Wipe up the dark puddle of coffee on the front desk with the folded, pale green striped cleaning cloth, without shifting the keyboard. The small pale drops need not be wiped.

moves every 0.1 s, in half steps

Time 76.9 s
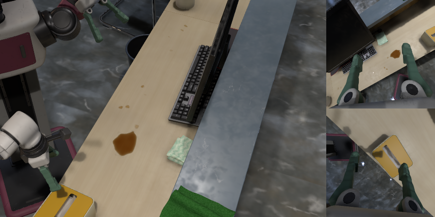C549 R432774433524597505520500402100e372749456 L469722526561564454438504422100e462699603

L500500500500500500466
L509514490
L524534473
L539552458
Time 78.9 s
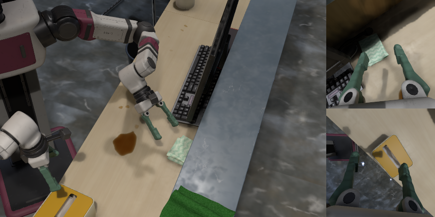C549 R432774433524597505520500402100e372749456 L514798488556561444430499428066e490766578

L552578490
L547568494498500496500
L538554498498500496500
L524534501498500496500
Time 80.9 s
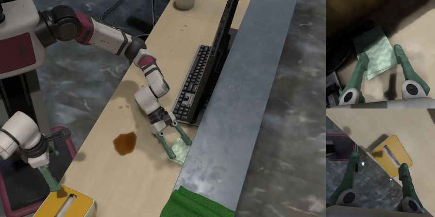C549 R432774433524597505520501402100e372749456 L526817485558559443430500428066e483783575

L500514500
L500510500
hold
L500502500501500502500
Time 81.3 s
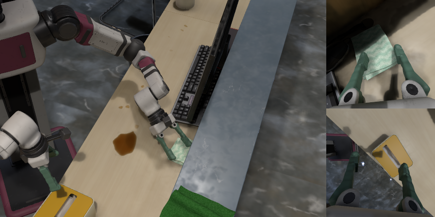C549 R432774433524597505520500402100e372749456 L526819485558558443430500429066e482784575

hold
L500502500
hold
L500506500
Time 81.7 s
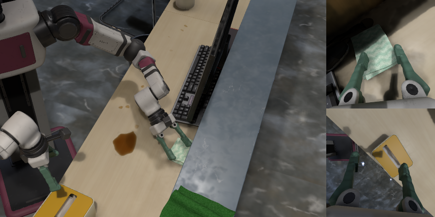C549 R432774433524597505520500402100e372749456 L526819485558559444430500429066e482784575

L500508500
hold
hold
L500506500499500503490
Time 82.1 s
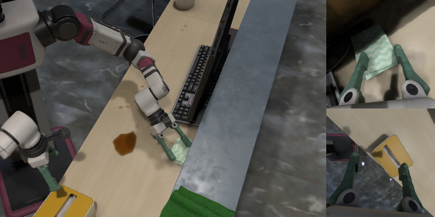C549 R431774433524597505520500402100e372749456 L526819485558559443430501429067e481785575

L500506500499500503490
L500506500501500502490
hold
hold
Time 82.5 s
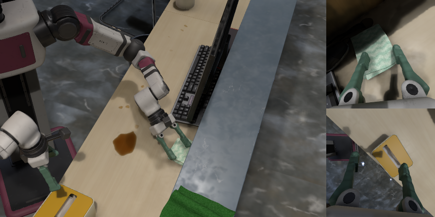C549 R431774433524597505520500402100e372749456 L526819485558559443430501429057e482784575

L500506500499500503490
L500506500499500503490
L500506500499500503490
L500506500499500503490
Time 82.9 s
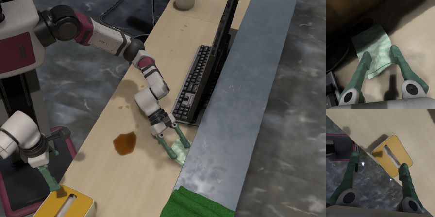C549 R431774433524597505520500402100e372749456 L526819485558558443430500429047e482784575

L500506500501498502490
L500506500501498502490
L499506498499500503490
L501506497499500503490
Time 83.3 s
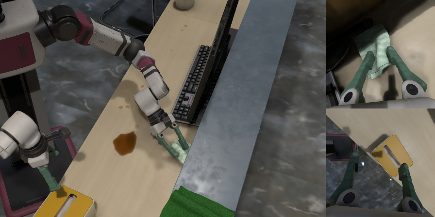C549 R431774433524597505520500402100e372749456 L526819485558559443430500429030e481784575

L502506499501500502490
L500506500500500500490
L500506500498500501490
L499506498499500503491
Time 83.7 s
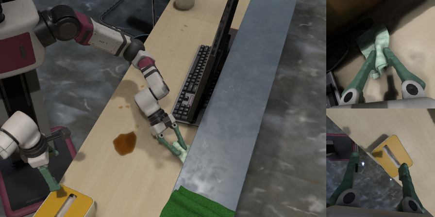C549 R431774433524597505520500402100e372749456 L526819485558558443430500429014e481785575

L500506500501500502493
L500506500501500502493
L500504500501500502494
L498500501501500502494
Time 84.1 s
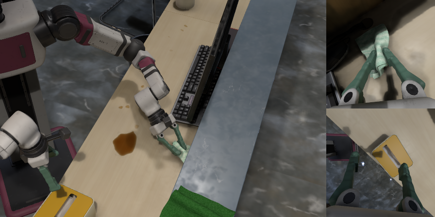C549 R431774433524597505520500402100e372749456 L526819485558559443430500429012e482784575

L491476506
L484448513
L475444519500512500500
L466458522500522500500
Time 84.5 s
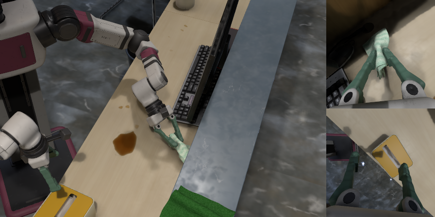C549 R432774433524597505520501402100e372749456 L521810488554559440426500433012e485777579

L462478522501530502500
L461494522501536502500
L461500522501538502500
L460502523503538501500
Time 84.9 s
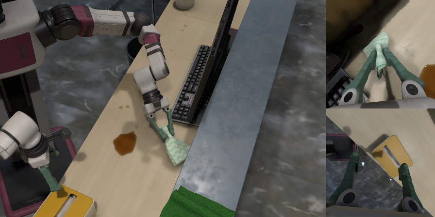C549 R432774433524597505520501402100e372749456 L513808493537561430412500453012e487765589

L460502523503538501500
L460500523501538502500
L462498524500536500500
L462500524500536500500
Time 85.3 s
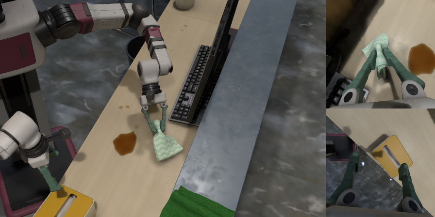C549 R432774433524597505520501402100e372749456 L505808499517562423402500478012e485759597

L460500525500538500500
L460502523500538500500
L460506523501536502500
L460514523501534502500
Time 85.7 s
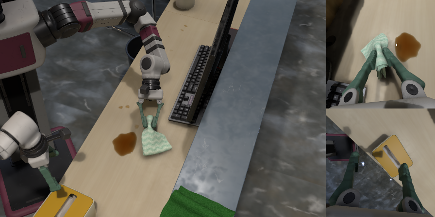C549 R432774433524597505520501402100e372749456 L497809504499563422400500501012e481760602

L461530522500524500500
L465544521
L473544518
L481534512
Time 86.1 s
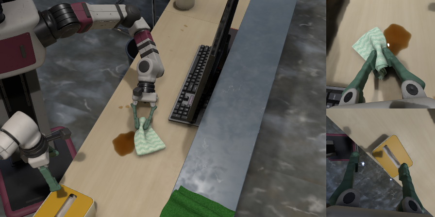C549 R432774433524597505520501402100e372749456 L490817508491562422401500511012e476768605

L491518506
hold
hold
L479502485
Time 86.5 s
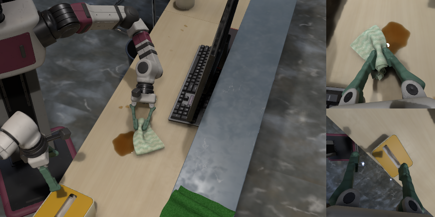C549 R432774433524597505520500402100e372749456 L489819508491563422401500511012e475770606

L459502469
L451502459
L449502458
L447504459
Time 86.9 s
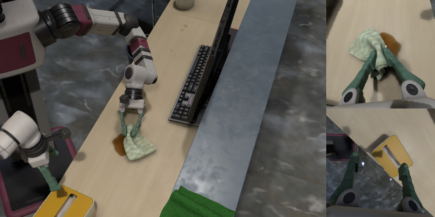C549 R432774433524597505520500402100e372749456 L478819500492562422401500510012e474776602

L447504459
L449502458
L450502456
L451504453503504501500
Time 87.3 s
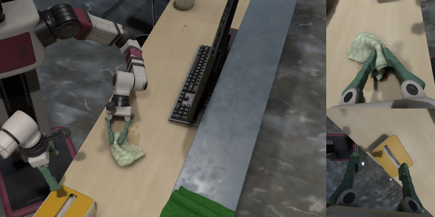C549 R432774433524597505520500402100e372749456 L467820492492562422401500511012e472786595

L459504452
L489504453
L521504457
L544504482
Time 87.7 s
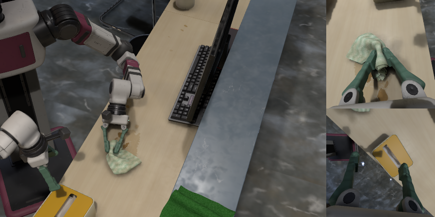C549 R431774433524597505520500402100e372749456 L467819483490563423401500512011e469794585

L555504514
L557504535
L556504542
L557504544
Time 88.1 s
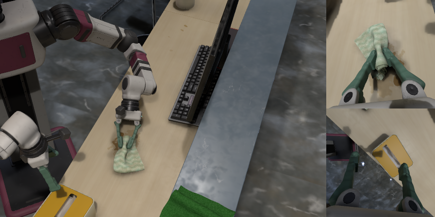C549 R431774433524597505520500402100e372749456 L478819490490563423401500512012e474786590

L556504542
L554504543
L552504544
L540504551
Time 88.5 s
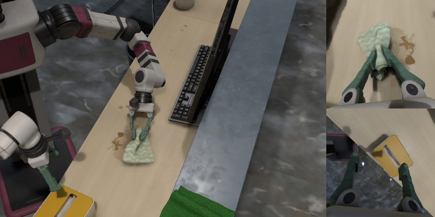C549 R432774433524597505520501402100e372749456 L488819498490563423401499512012e476778597

L523504556
L497504557
L474504554
L456502540
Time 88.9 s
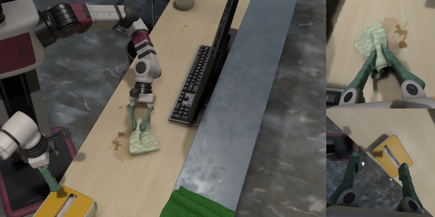C549 R432774433524597506520501402100e372749456 L488820509491563423401500512012e474770606

L446502522
L443502497
L442502474
L444502462
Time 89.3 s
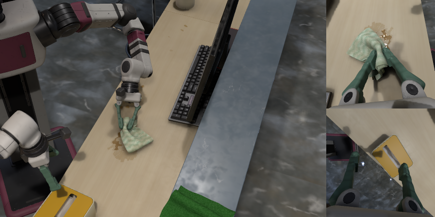C549 R432774433524597505520500402100e372749456 L476820510492563422401501511012e472769609

L446502457
L447502455
L448502456
L448502456
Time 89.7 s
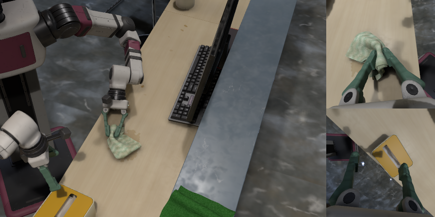C549 R432774433524597505520500402100e372749456 L465820501492563422401501511012e471780603

L453502454
L476502451
L501502450
L528502469
